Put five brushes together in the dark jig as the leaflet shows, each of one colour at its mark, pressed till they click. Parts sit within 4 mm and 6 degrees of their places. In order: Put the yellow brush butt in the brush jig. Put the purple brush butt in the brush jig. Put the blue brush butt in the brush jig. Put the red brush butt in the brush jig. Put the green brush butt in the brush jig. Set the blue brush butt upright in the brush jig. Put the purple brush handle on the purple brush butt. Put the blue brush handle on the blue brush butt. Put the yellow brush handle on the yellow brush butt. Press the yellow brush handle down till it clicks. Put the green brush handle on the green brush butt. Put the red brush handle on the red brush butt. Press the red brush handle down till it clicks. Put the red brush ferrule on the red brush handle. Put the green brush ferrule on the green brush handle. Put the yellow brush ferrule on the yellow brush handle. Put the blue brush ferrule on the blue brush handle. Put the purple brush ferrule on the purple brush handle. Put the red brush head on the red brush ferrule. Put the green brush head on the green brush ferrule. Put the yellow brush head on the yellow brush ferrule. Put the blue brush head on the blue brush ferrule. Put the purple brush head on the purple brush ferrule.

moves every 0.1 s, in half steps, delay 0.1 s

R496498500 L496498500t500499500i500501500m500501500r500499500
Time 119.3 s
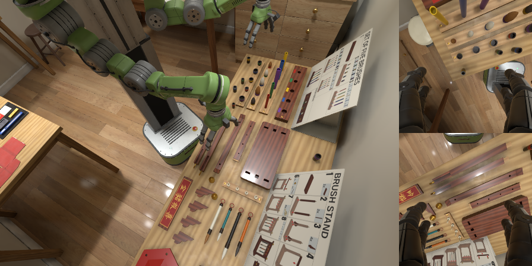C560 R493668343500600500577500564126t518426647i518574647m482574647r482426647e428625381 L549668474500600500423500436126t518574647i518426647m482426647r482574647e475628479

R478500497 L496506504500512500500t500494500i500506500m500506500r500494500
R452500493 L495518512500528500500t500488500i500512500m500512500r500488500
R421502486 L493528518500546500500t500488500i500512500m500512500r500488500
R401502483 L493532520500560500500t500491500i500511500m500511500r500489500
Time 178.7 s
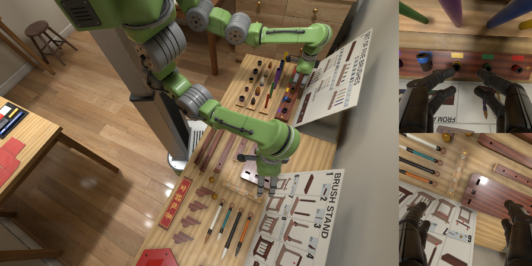C560 R528673304500600500508500600126t518426647i518574647m482574647r482426647e475634355 L593701423501600501544499590034t519525646i518475646m482476647r482524646e520638449

L454500436498496500500
L463498448
L470498462
R498498502 L483498479500498500500
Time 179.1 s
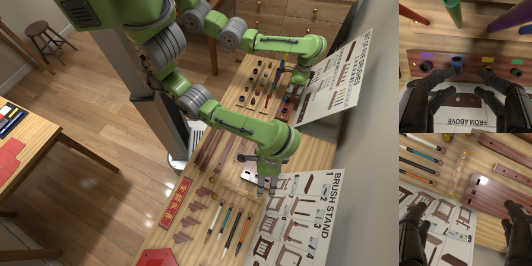C560 R528673304500600500508500600126t518426647i518574647m482574647r482426647e475634355 L583701407500600500542499591034t519525646i518475646m482476647r482524646e515639444

hold
hold
hold
hold
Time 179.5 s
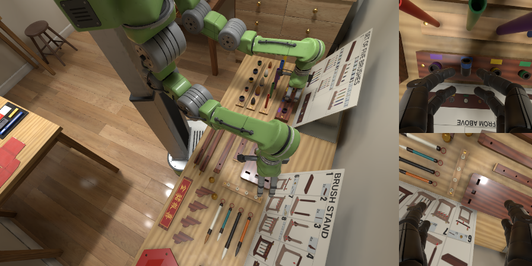C560 R528673304500600500508500600126t518426647i518574647m482574647r482426647e475634355 L581701404500600501541499591034t519525646i518475646m482476647r482524646e514639443

hold
R496496504
L500498504
R498498504
hold
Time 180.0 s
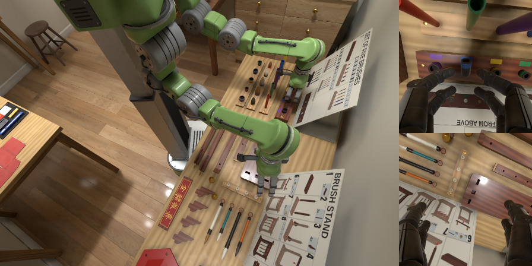C560 R528673304500600500508500600126t518426647i518574647m482574647r482426647e475634355 L581701404500600501541499591034t519525646i518475646m482476647r482524646e514639443

hold
L496516502
L496534502498502500500
L496546502
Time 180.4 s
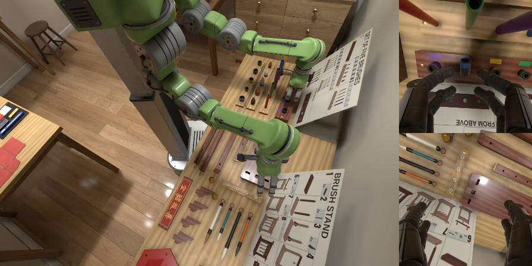C560 R528673304500600500508500600126t518426647i518574647m482574647r482426647e475634355 L581702405500600500541499591034t519525646i518475646m482476647r482524646e514639443

L498542502
L498526502
L498508502
hold
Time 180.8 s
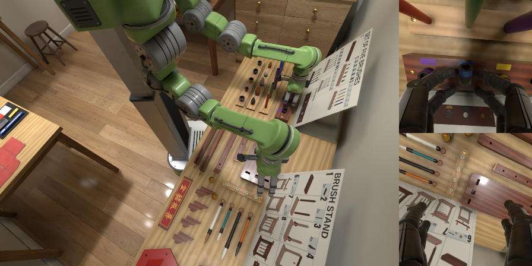C560 R528673304500600500508500600126t518426647i518574647m482574647r482426647e475634355 L581710405500600500542500591034t519525646i518475646m482476647r482524646e514642443

hold
L496500502t500495501i500504501m500506500r500495501
L496502502502500500500t500489501i500510501m500512500r500490501
L498500502t500488500i500511500m500513500r500489500
